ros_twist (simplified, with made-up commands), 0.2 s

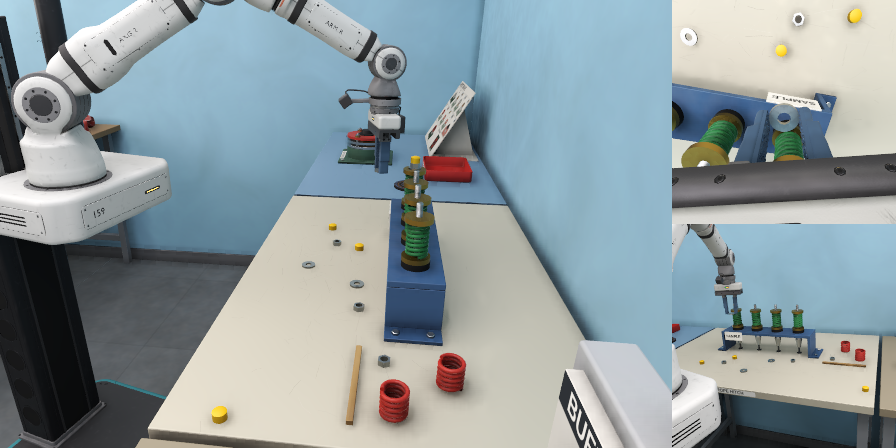R 644 323 207, -1 -1 -100, -49 87 0, 29. Base. Camera 928 -724 507, -32 87 -38, 94 35 1

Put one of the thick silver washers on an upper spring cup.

twist: {linear: {x: 0.157, y: -0.080, z: 0.136}, angular: {x: 0.01, y: 0.00, z: -0.21}}
gripper: {position: 0.000}
cmd_vel: {linear: {x: 0.000, y: 0.000}, angular: {z: 0.00}}
